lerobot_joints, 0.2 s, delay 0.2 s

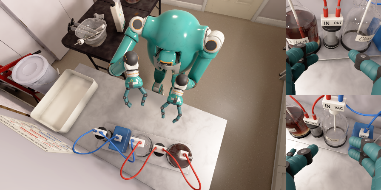R joints 72 28 -19 117 40 -108 126, 534 -48 317, 69 31 -66, 41 -91 0, 50, tips 0 -34 146, 12 33 147, -12 33 146. L joints 31 -2 -11 133 -16 -91 100, 514 135 188, 88 -2 -47, -2 -100 0, 50, tips 0 34 145, 12 -33 147, -12 -33 146. Torso joints 470. Base. Camera 746 148 1006, -35 -24 -90, -37 92 -10
{"right_j1.pos": 72.4, "right_j2.pos": 27.8, "right_j3.pos": -19.1, "right_j4.pos": 117.4, "right_j5.pos": 39.6, "right_j6.pos": -107.5, "right_j7.pos": 125.5, "right_grip.pos": 40, "right_thumb_x.pos": 0.0, "right_thumb_y.pos": -33.9, "right_thumb_z.pos": 145.8, "right_index_x.pos": 11.5, "right_index_y.pos": 33.1, "right_index_z.pos": 146.8, "right_middle_x.pos": -11.5, "right_middle_y.pos": 33.0, "right_middle_z.pos": 146.4, "left_j1.pos": 31.3, "left_j2.pos": -2.5, "left_j3.pos": -11.0, "left_j4.pos": 133.4, "left_j5.pos": -16.1, "left_j6.pos": -91.1, "left_j7.pos": 100.2, "left_grip.pos": 39, "left_thumb_x.pos": 0.0, "left_thumb_y.pos": 33.9, "left_thumb_z.pos": 145.4, "left_index_x.pos": 11.5, "left_index_y.pos": -32.7, "left_index_z.pos": 146.6, "left_middle_x.pos": -11.5, "left_middle_y.pos": -33.0, "left_middle_z.pos": 146.5, "t1.pos": 469.5, "forward.pos": 0.0, "left.pos": 0.0, "turn_left.pos": 0.0}

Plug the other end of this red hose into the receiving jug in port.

{"right_j1.pos": 73.2, "right_j2.pos": 32.2, "right_j3.pos": -18.8, "right_j4.pos": 119.0, "right_j5.pos": 48.2, "right_j6.pos": -108.5, "right_j7.pos": 127.9, "right_grip.pos": 40, "right_thumb_x.pos": 0.0, "right_thumb_y.pos": -33.6, "right_thumb_z.pos": 145.7, "right_index_x.pos": 11.5, "right_index_y.pos": 33.2, "right_index_z.pos": 146.8, "right_middle_x.pos": -11.5, "right_middle_y.pos": 33.1, "right_middle_z.pos": 146.4, "left_j1.pos": 31.9, "left_j2.pos": -3.1, "left_j3.pos": -10.6, "left_j4.pos": 136.2, "left_j5.pos": -16.0, "left_j6.pos": -97.3, "left_j7.pos": 99.1, "left_grip.pos": 40, "left_thumb_x.pos": 0.0, "left_thumb_y.pos": 33.5, "left_thumb_z.pos": 145.3, "left_index_x.pos": 11.5, "left_index_y.pos": -32.8, "left_index_z.pos": 146.6, "left_middle_x.pos": -11.5, "left_middle_y.pos": -32.6, "left_middle_z.pos": 146.3, "t1.pos": 469.4, "forward.pos": 0.0, "left.pos": -0.1, "turn_left.pos": 0.0}
